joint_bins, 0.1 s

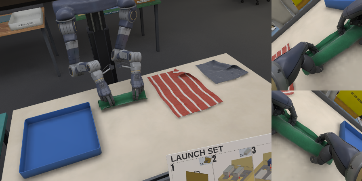R joints 11 18 -32 97 4 -77 22, 510 -79 19, -2 13 -99, 100 6 -2, 58, tips 15 10 124, 24 83 126, 6 84 125, -10 40 66, -22 39 59. L joints -57 30 60 95 -10 -76 -15, 519 75 19, -4 -13 -99, -99 16 2, 58, tips 15 -10 124, 24 -83 126, 6 -84 125, -10 -41 66, -21 -39 60. Torso joints 540. Base. Camera 1630 -188 916, -77 19 -60, 31 94 -10

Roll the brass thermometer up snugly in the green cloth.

128 128 128 128 128 128 128 148 128 132 128 128 125 128 128 125 128 128 128 128 128 128 128 128 128 128 128 128 128 128 147 128 124 128 128 132 128 128 131 128 128 128 128 128 128 128 128 128 128 128
